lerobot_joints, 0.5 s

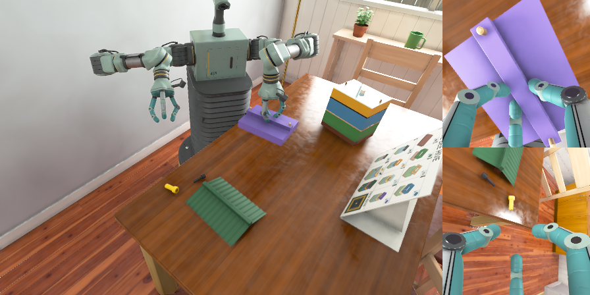R joints 107 70 -85 135 -149 100 -83, 504 -326 202, 76 -7 -64, 28 -87 42, 50, tips 0 -33 146, 28 17 146, -28 17 146. L joints 114 17 -96 79 -118 119 -31, 563 90 190, 13 9 -99, 64 -77 1, 25, tips 0 27 147, 13 -10 145, -15 -10 145. Torso joints 182. Base. Camera 1353 -324 807, -71 19 -68, 24 97 3
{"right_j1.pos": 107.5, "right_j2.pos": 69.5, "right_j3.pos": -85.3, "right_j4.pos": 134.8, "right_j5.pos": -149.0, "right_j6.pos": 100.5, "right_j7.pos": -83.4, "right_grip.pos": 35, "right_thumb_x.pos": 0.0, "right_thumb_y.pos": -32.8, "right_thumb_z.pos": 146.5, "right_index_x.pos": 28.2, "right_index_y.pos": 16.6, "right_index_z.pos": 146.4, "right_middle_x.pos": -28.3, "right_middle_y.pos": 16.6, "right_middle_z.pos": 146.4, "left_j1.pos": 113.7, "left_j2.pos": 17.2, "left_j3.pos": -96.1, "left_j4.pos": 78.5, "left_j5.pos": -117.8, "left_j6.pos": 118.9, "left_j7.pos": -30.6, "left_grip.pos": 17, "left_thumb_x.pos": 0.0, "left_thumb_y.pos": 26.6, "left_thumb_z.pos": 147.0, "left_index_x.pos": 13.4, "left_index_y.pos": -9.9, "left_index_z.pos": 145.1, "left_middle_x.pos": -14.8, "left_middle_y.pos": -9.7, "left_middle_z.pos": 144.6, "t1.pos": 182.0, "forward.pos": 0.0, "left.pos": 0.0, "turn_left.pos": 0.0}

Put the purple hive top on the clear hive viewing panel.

{"right_j1.pos": 107.4, "right_j2.pos": 69.6, "right_j3.pos": -85.3, "right_j4.pos": 134.7, "right_j5.pos": -149.0, "right_j6.pos": 100.4, "right_j7.pos": -83.4, "right_grip.pos": 35, "right_thumb_x.pos": 0.0, "right_thumb_y.pos": -33.4, "right_thumb_z.pos": 146.9, "right_index_x.pos": 28.8, "right_index_y.pos": 17.0, "right_index_z.pos": 146.9, "right_middle_x.pos": -28.8, "right_middle_y.pos": 17.0, "right_middle_z.pos": 146.9, "left_j1.pos": 122.5, "left_j2.pos": 34.6, "left_j3.pos": -101.1, "left_j4.pos": 84.7, "left_j5.pos": -114.7, "left_j6.pos": 121.0, "left_j7.pos": -50.0, "left_grip.pos": 7, "left_thumb_x.pos": 0.0, "left_thumb_y.pos": 12.6, "left_thumb_z.pos": 141.0, "left_index_x.pos": 15.5, "left_index_y.pos": -2.0, "left_index_z.pos": 143.1, "left_middle_x.pos": -17.8, "left_middle_y.pos": -2.7, "left_middle_z.pos": 143.6, "t1.pos": 182.1, "forward.pos": 0.0, "left.pos": 0.0, "turn_left.pos": 0.0}
